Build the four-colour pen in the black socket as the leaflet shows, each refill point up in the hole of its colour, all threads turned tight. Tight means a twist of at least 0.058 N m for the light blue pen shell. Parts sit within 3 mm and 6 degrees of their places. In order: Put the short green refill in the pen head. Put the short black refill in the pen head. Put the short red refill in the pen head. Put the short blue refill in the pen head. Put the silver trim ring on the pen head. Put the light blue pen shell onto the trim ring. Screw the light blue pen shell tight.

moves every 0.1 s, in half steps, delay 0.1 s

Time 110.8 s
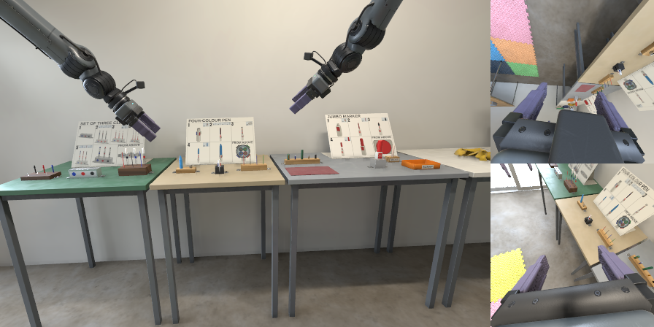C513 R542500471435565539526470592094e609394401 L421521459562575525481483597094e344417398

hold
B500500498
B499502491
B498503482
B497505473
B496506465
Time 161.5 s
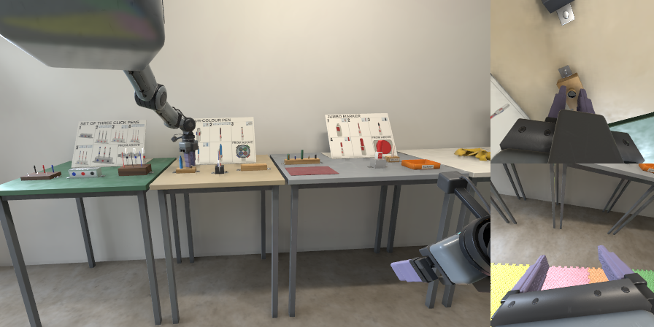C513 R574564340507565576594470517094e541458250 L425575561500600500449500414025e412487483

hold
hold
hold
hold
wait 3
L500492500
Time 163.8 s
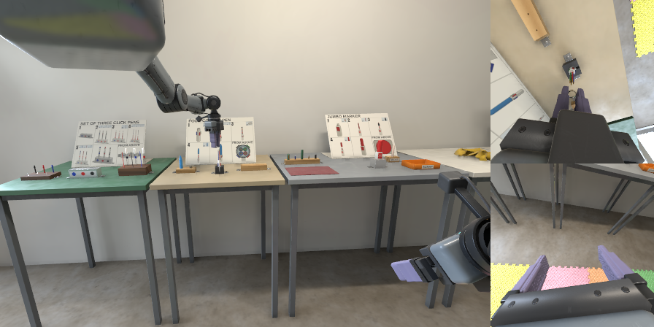C513 R574564340507565576594470517094e541458250 L461550553500600500447500415016e432491479

L512500497
L504500498
hold
hold
hold
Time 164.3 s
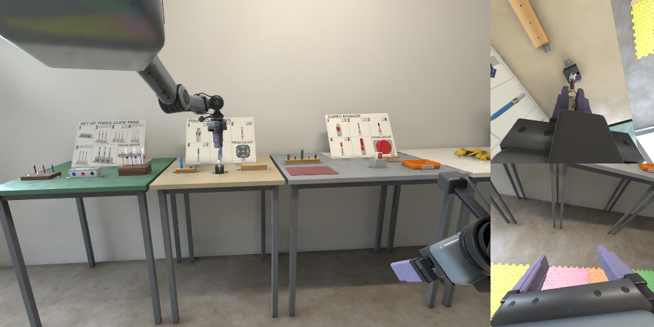C513 R574564340507565576594470517094e541458250 L464550552500600500447500415016e434491479

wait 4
L500512500
L500526500
L499540498
L500550500
L500548500
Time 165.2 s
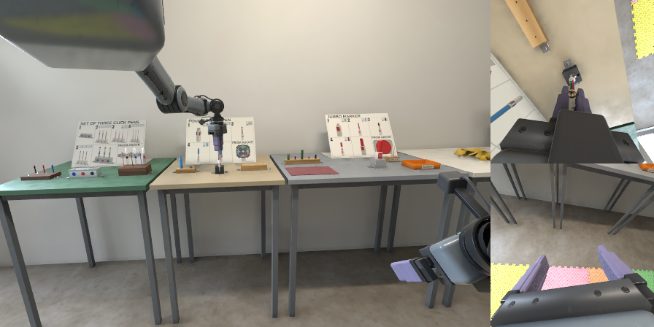C513 R574564340507565576594470517094e541458250 L464555552500600500447500415016e432492479

L500538500
L500528500
L500518500
L501508502
hold
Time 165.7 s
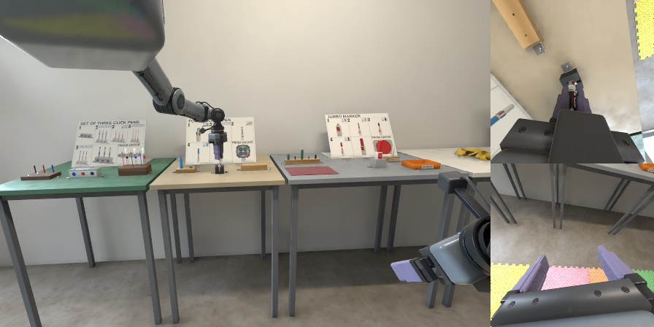C513 R574564340507565576594470517094e541458250 L464565552500600500447500415016e429492479

hold
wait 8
L502502499
L500504500
L500504500
L500504500
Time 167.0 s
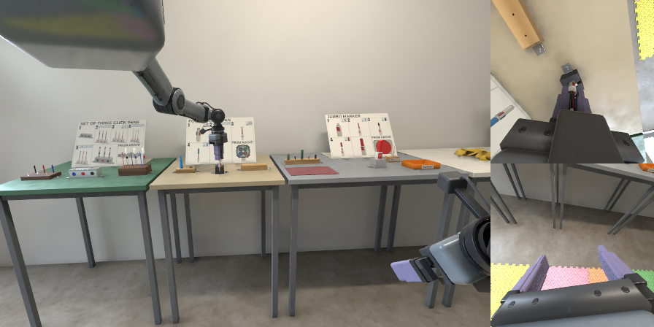C513 R574564340507565576594470517094e541458250 L464565552500600500447500415016e429492479

L500506500
L500506500
hold
hold
hold
